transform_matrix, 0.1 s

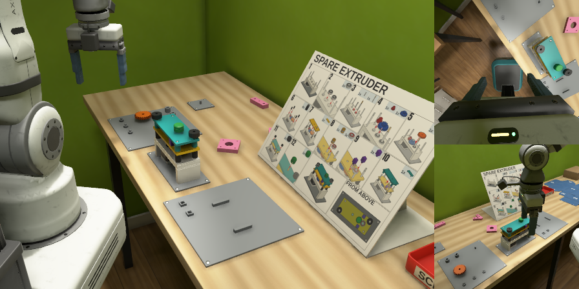R 400 6 227, 0 0 -100, 7 -100 0, 90. Base. Camera -485 -404 568, 87 14 -48, 16 -99 0
matrix: 0.998 0.070 0.001 0.400 0.070 -0.998 0.001 0.006 0.001 -0.001 -1.000 0.227; gripper: 0.090
base: 0.000 0.000 0.000

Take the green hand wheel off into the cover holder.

matrix: 0.982 0.191 0.001 0.399 0.191 -0.982 0.001 -0.042 0.001 -0.001 -1.000 0.226; gripper: 0.050
